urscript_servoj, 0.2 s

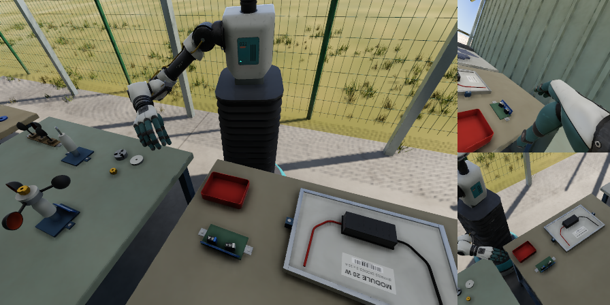R joints 8 51 127 59 -40 15, 523 -248 1022, 47 46 -76, 76 22 61, 96, tips 15 -12 123, 21 106 124, 4 106 125, -13 107 122, -28 104 102. Torso joints 301. Base. Camera 1009 32 1442, -72 -12 -68, -10 99 -7
servoj([0.1476, 0.8929, 2.2123, 1.0304, -0.6933, 0.2628])
rq_move(0)
set_thumb([0.015, -0.012, 0.123])
set_index([0.021, 0.106, 0.124])
set_middle([0.004, 0.106, 0.125])
set_ring([-0.013, 0.107, 0.122])
set_little([-0.028, 0.104, 0.102])
set_torso([0.301])
set_base([0.000, 0.000, 0.0000])

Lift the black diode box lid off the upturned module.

servoj([0.2859, 0.6929, 2.1134, 0.9356, -0.9510, 0.6196])
set_base([0.000, 0.000, 0.0001])
